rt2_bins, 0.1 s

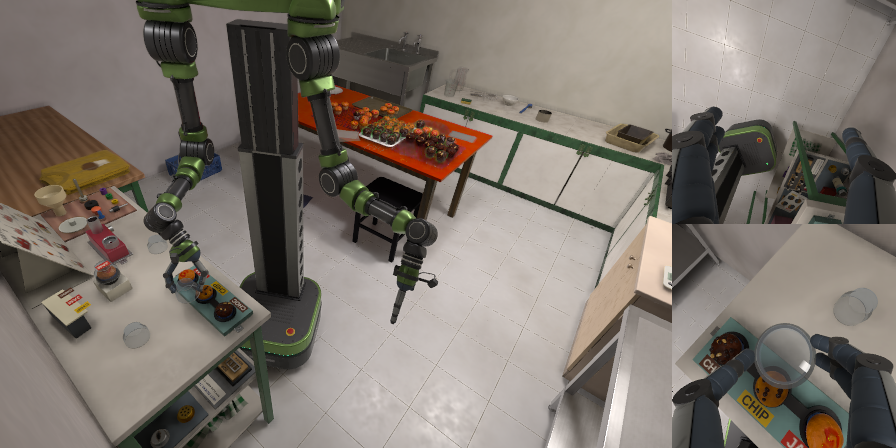R 505 -87 135, 51 12 -85, 24 -97 1, 61, tips 0 -40 145, 12 37 147, -12 40 146. L 439 592 168, 3 2 -100, 96 -28 2, 126, tips 0 75 145, 12 -74 147, -12 -74 147. Base. Camera 1157 468 1022, -77 -10 -63, -18 98 5

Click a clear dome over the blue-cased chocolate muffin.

0 125 145 125 128 128 130 161 128 128 128 128 128 128 128 128 128 128 128 128 128 128 128 0 128 128 128 128 128 128 128 128 128 128 128 128
